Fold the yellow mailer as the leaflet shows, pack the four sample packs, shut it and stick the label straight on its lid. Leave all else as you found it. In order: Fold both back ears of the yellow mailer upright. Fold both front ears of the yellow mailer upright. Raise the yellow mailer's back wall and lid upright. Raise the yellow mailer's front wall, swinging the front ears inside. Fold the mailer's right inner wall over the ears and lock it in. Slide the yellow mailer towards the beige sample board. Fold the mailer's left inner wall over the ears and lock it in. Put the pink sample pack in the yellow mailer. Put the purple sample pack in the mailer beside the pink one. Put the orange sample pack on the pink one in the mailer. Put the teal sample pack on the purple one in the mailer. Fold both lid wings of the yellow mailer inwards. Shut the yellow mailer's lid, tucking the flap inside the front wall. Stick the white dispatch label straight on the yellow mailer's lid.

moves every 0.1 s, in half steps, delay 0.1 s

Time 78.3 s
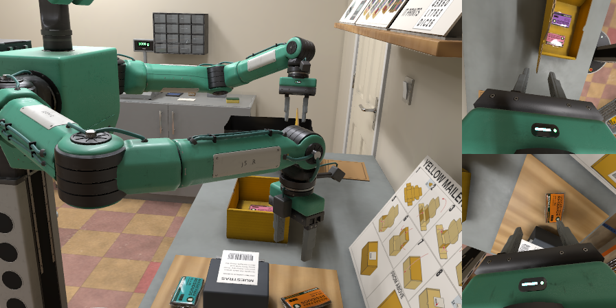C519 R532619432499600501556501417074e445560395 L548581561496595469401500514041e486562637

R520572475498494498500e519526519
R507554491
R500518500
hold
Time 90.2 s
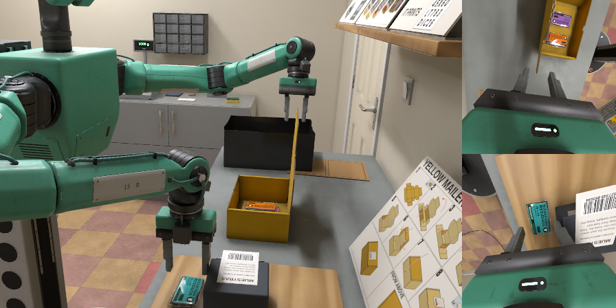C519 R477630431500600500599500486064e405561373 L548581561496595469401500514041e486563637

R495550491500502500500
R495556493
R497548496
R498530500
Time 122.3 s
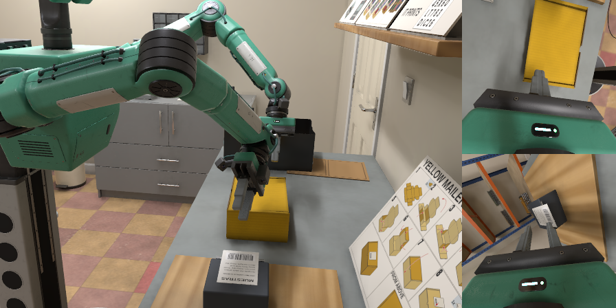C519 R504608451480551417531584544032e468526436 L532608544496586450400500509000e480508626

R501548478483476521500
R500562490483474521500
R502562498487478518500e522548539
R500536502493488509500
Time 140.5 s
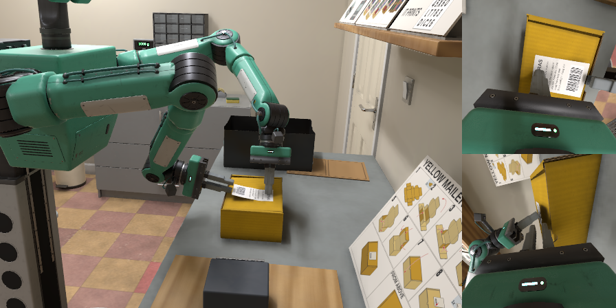C519 R500619518597521489479598502013e477539469 L526622516497594465401500511000e493531611

R462488504
R460488502
R474492502
hold
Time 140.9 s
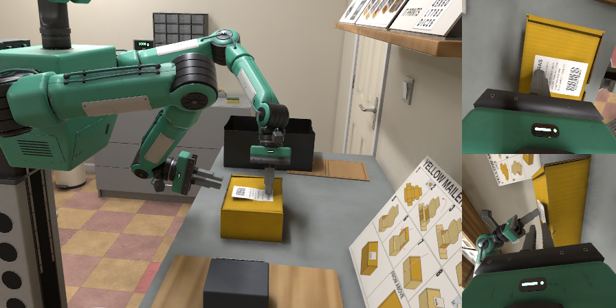C519 R492617519597521489479598502013e477539472 L526622516497594465401500511000e493531611

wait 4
L498516500
R500500498
hold
hold
R492480499501500504517 L498492500
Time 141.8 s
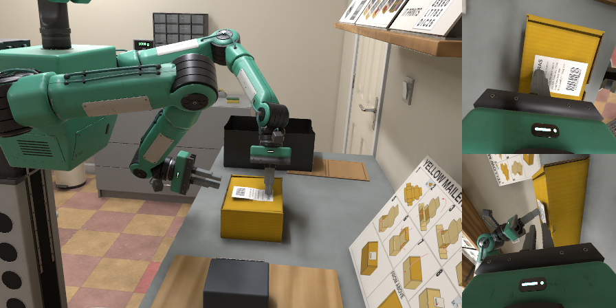C519 R492617519597521489479598502013e477540472 L526622516497594465401500511000e493531611

R487460496501500506533 L492472501502500500520
R485456470500500502500 L460464502
R483460444499500494520 L424474506500500500527e485456510
R483464430498500490500 L426498505e489470508
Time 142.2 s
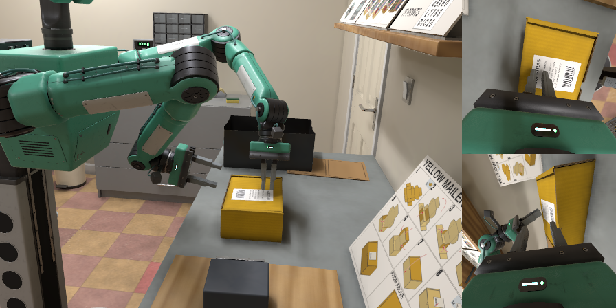C519 R491611516597523489477597503046e476534468 L523619516496594466401500511020e491527612

R487468427498500490517 L450518504e498494500
R491470427498500490500 L476532504e505512495
R492472432498500490500 L492534501e509520491
R492480459 L496522501e507518493
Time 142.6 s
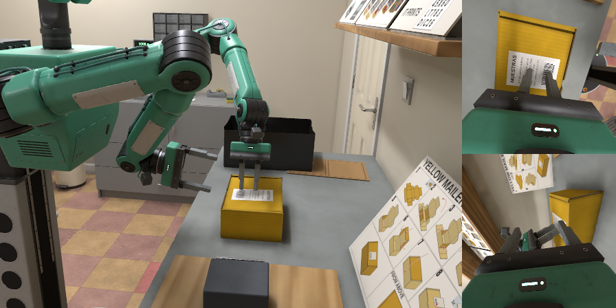C519 R488604501598517490483599502080e474526458 L512621517496594466401500511028e490523613

R494492485 L494512501e505512493
L496514501e505514495
Le505514495
hold
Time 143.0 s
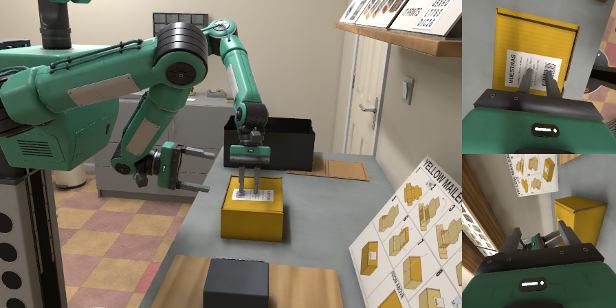C519 R487601496598514489486599501080e473524455 L512623517497594465401501511028e490523612

hold
L496486501
L497456505502500502508
L499430520500500500500
R496496501 L499424545498500500510
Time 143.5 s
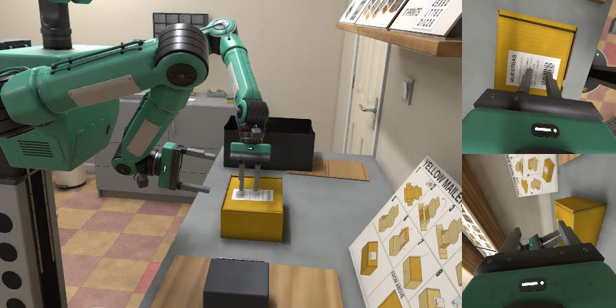C519 R488602496598514489486599501080e473524455 L512617518497594466401501511036e488519616

L500434567496500501500
L502450579496500501511
L503460583496500503500
L503462583494500503511
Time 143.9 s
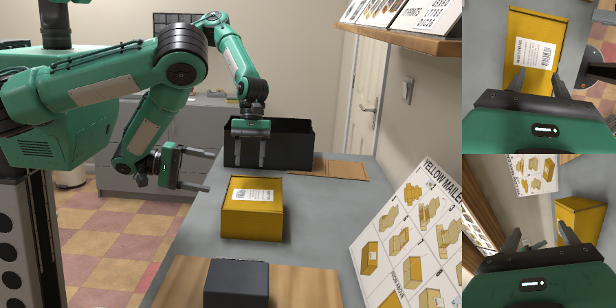C519 R488601496598514489486599501080e472524455 L513604533497593464401501511057e480517634

L501464585494500501500
L501464585496500501511
L501464583496500501500
L502466577494500501500
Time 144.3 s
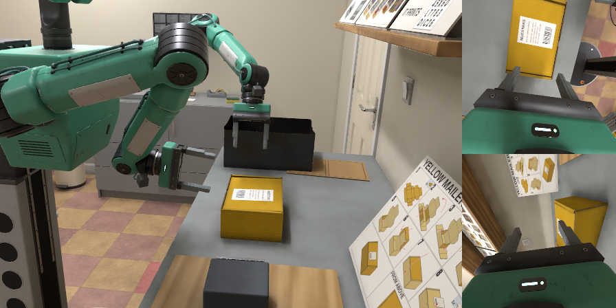C519 R488601496598514489486599501080e472524455 L514598549496592460401500511079e472519648

L499478549
hold
hold
hold
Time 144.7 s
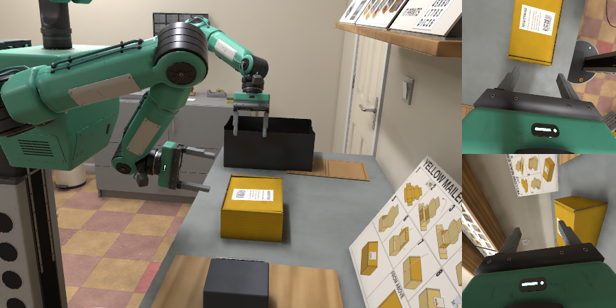C519 R488601496598514489486599501080e472524455 L514593560496590457401500511079e465522658

hold
hold
hold
L499498496
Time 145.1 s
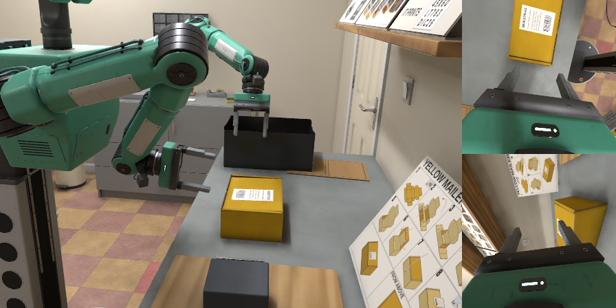C519 R488601496598514489486599501080e473524455 L514593560496591458401500511079e465521658

L499498496
hold
hold
hold
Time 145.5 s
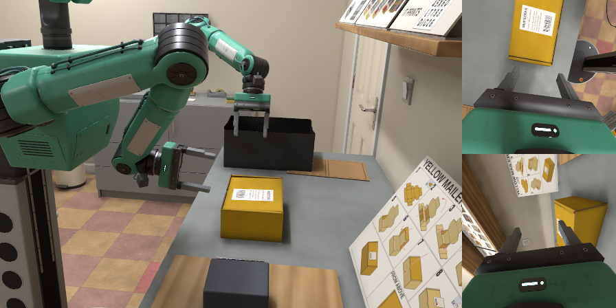C519 R488601496598514489486599501080e473524455 L514593560496591458401500511079e466521658

hold
hold
hold
hold
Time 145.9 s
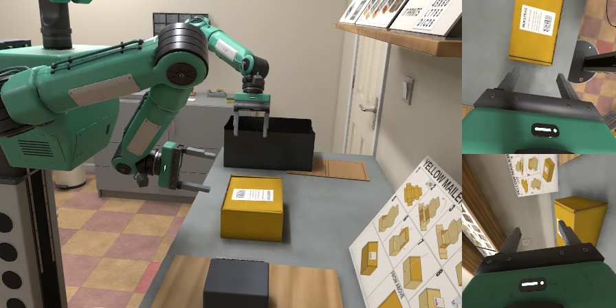C519 R488601496598514489486599501080e473524455 L514593560496591458401500511079e466521658

hold
hold
hold
hold
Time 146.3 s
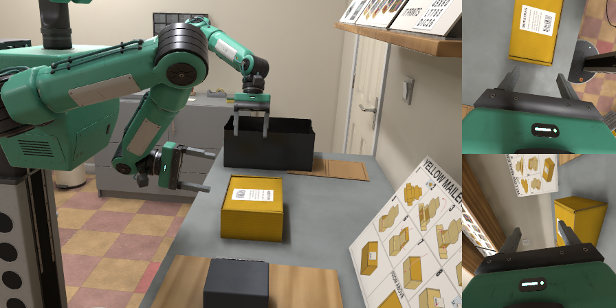C519 R488601496598514489486599501080e473524455 L514593560496591458401500511079e466521658

done
